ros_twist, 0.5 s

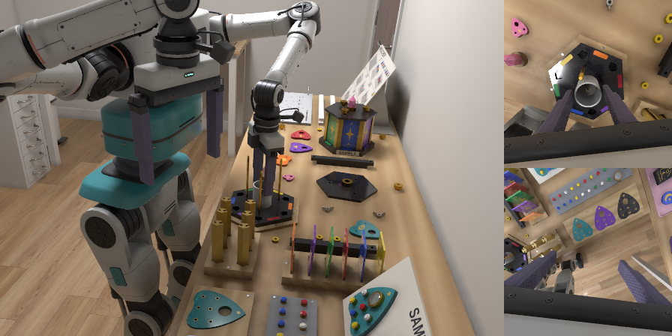R 349 -390 347, 0 0 -100, -36 -93 0, 128. L 341 43 79, -1 0 -100, 69 -72 0, 61. Base. Camera 691 -968 683, -31 83 -46, 93 37 4

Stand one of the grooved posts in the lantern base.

right_twist: {linear: {x: 0.009, y: 0.114, z: 0.074}, angular: {x: 0.00, y: 0.00, z: -1.40}}
right_gripper: {position: 0.101}
left_twist: {linear: {x: 0.000, y: 0.042, z: 0.170}, angular: {x: 0.00, y: 0.00, z: 0.00}}
left_gripper: {position: 0.061}
cmd_vel: {linear: {x: 0.000, y: 0.000}, angular: {z: 0.000}}
